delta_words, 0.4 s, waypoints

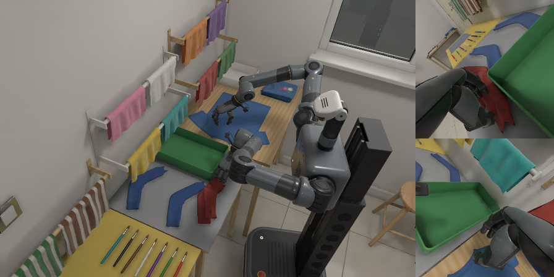R 158 1184 1388, 1 100 0, -100 1 3, 40, tips 17 18 123, 26 75 125, 6 75 124, -15 76 121. L 164 1298 1125, 0 100 0, 62 0 79, 39, tips 18 -21 123, 26 -75 124, 6 -78 124, -15 -76 121. Base. Camera 1346, 5 68 73, 100 -7 0

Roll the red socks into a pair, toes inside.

R up 1 near 1 tipaway 0 open 1t500500500i500500500m500500500r500500500 L right 2 down 14 away 12 ccw 4 close 7t499499501i500504500m500508501r500506499 B500500500
